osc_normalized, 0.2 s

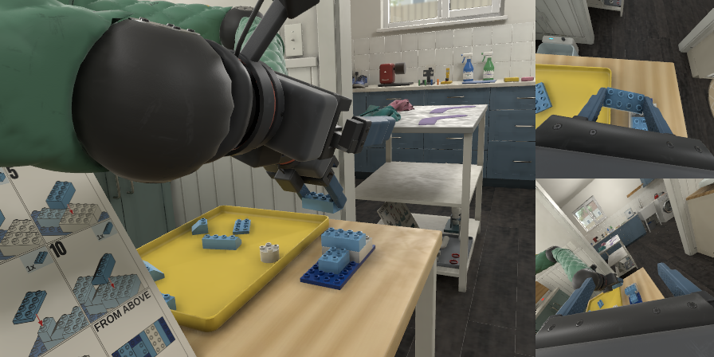R 827 -322 275, 40 91 -12, 85 -41 -33, 110. L 799 -4 91, 32 57 -76, 87 -50 -1, 62. Base. Camera 851 -747 314, -18 95 -24, 98 17 -7

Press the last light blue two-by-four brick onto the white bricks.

[0.003, -0.002, -0.003, 0.000, 0.000, 0.000, -1.00, 0.181, -0.106, -0.032, 0.005, -0.011, 0.143, 0.04, 0.000, 0.000, 0.000]
